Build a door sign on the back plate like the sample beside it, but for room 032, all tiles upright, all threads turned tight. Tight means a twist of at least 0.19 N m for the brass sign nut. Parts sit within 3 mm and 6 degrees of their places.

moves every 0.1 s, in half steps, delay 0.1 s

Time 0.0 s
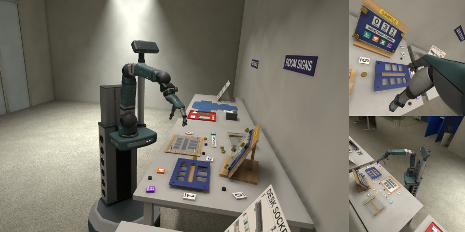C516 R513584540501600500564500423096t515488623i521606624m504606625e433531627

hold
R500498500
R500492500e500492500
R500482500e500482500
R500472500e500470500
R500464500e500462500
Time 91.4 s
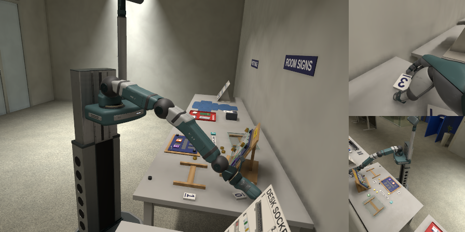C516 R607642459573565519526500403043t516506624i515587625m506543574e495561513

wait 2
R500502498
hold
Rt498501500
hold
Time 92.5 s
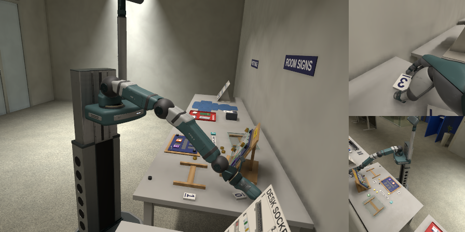C516 R607642459573566519526500403037t516510625i515583625m506543574e495562513

Rt499502500i500495500
Rt499503500i500495500
Rt499504500i500495500
R500502500i500495500
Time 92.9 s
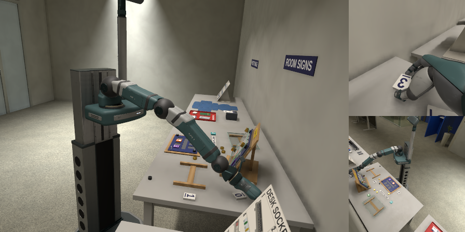C516 R607642459573566519526500403033t516512625i515577626m506543574e495562513

Rt499501500i500499500
Rt499505499i500495499m500500499
Rt500509499i501491498m500500497
Rt500511499i501490498
R492490500m500500497
R479472502t499512499i500490499m500500497
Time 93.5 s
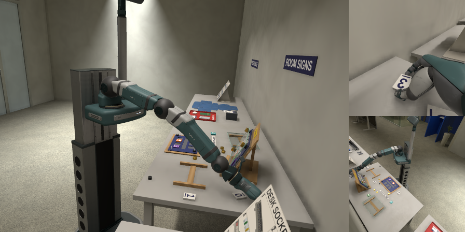C516 R607642459573566519526500403030t516514624i516574625m506544572e496560513

R455456510500502500500m500500497
R427454521500504500500m500500497
R406458531
R401464540t501511499i502489498m500500497
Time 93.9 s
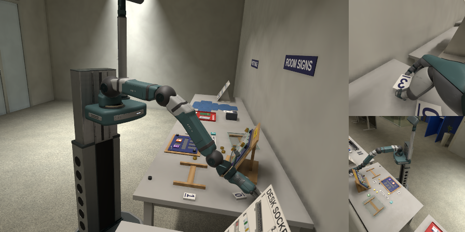C516 R596634461574565518524499403030t515514624i515575626m506544568e495536511

R405472551
R409480560m500500497
R415490569500496502500
R422500577497494504500m500501498
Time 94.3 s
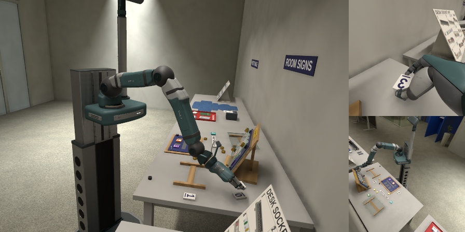C516 R576629471574565517523499403030t515514624i515575625m506544565e492519512

R429512584497490504500
R436520590497490504500
R443524593498488502500
R449524596498488498500
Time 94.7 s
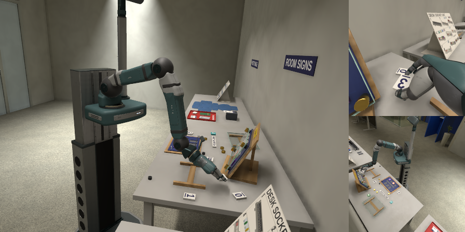C516 R561631488571567520529497404030t515514624i516575625m506545563e493514517

R460526600501488496500
R480528604505486495500
R497528591505486497500
R503528570504488501500
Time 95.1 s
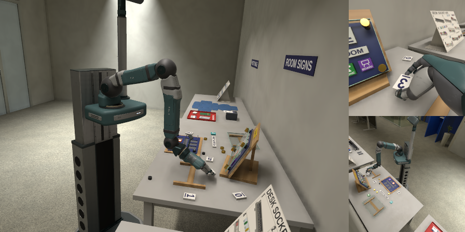C516 R554637508571565527538497407030t515514624i516575625m506545563e497518524

R504524542504492503500t502511499m500500499
R502526521
R501520506
R502510502
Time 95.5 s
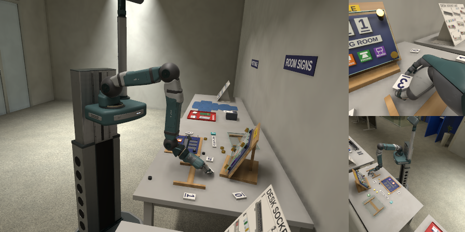C516 R555642515569566531542499409030t516514625i516575625m506545563e500522526

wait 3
Rt500506499i500495499
Rt500499500i500499500
Rt500498500i500502500
Rt500496500i500504500
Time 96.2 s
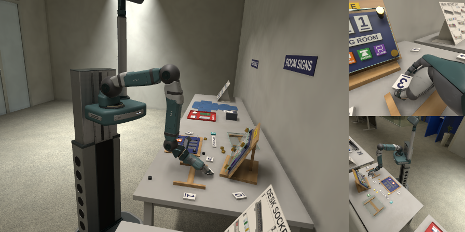C516 R555642516569565531542499409034t518511624i516576625m506545562e500523526

Rt500496500i500505500
hold
Ri499504500
hold
Rt499499500i499504500
R500502498t499499500
R500492498
R500474498
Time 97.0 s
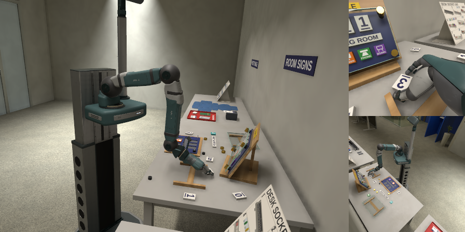C516 R555642516569566531542499409040t517508625i516581625m506545562e500522526

R500468500t499502500i500502500m500499502
R500480500t499503500i500501500m500499506
Rt499503500m500500507
Rt499502500m500500506
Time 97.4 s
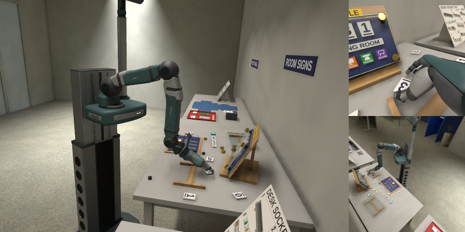C516 R555638516569566531542499409038t516510625i515583625m506544568e499518527

Rm500500506
R500496502497496507500t500503500i500496500
R503492505490488522500t500515498i501484498m500500501
R507490505478474539500t500505500i500494500m500500501
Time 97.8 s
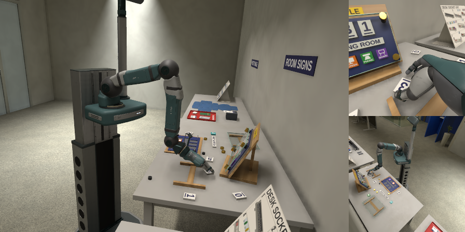C516 R555638516563571532545500411030t516515624i516577625m506544573e498515527

R509490504468460549500t499498500i499503500m500500501
R511490504462448552500i499508501
R511492504458440549500t500496500
R511494506455432542500t500499500
